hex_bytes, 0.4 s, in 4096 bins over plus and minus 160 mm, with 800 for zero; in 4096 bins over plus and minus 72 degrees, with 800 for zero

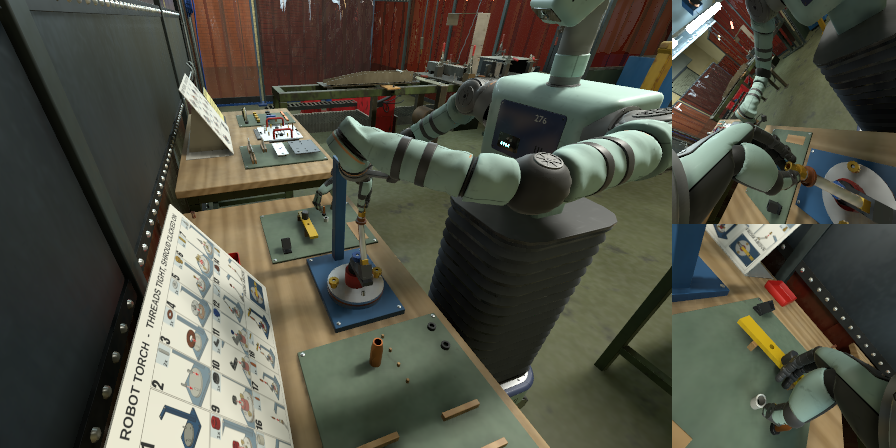R -27 566 973, 0 100 0, -94 0 -34, 29, tips 13 18 104, 20 60 105, 6 60 105. L 65 351 616, -1 100 1, -23 1 -97, 7, tips 13 -29 104, 20 -50 105, 6 -48 105. Base. Camera 624, 1 55 84, 100 -1 0

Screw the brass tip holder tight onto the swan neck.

800800800800800800A2E8008008008008008008008008008048057FD7FD7FF329C3F80184A8018027D78008007B7800800800800
